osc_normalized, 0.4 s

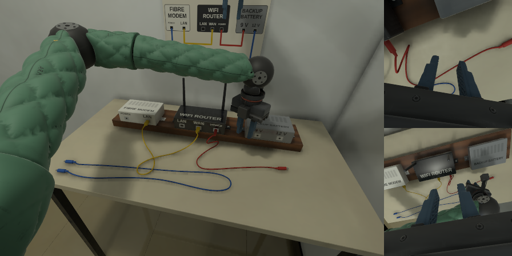R 833 144 442, 0 0 -100, 12 -99 0, 32. L 690 33 109, 0 0 -100, -42 -91 0, 32. Camera 146 32 500, 76 27 -59, 34 -94 0

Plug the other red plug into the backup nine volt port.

[-0.003, 0.001, 0.002, 0.000, 0.000, -0.001, 0.42, -0.102, -0.595, -0.039, 0.004, 0.000, -0.839, 0.42]
